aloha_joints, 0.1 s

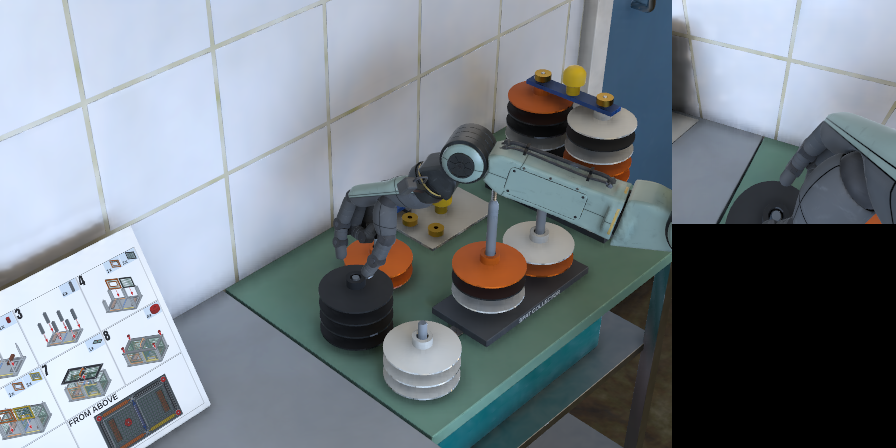R joints -35 10 92 3 -58 34, 553 389 147, -7 42 -91, 99 15 0, 25, tips 19 25 149, 20 87 150, 8 53 90, -14 48 80. Torso joints 794. Base. Camera -613 1113 1213, 70 -41 -59, -53 -85 -3
[-0.608, 0.175, 1.599, 0.046, -1.017, 0.601, 0.22, 0.019, 0.025, 0.149, 0.020, 0.087, 0.150, 0.008, 0.053, 0.090, -0.014, 0.048, 0.080, 0.794, 0.000, 0.000, 0.000]

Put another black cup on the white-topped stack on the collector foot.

[-0.605, 0.173, 1.577, 0.047, -0.993, 0.597, 0.22, 0.019, 0.025, 0.149, 0.019, 0.087, 0.150, 0.008, 0.052, 0.089, -0.014, 0.048, 0.080, 0.794, 0.000, 0.000, 0.000]
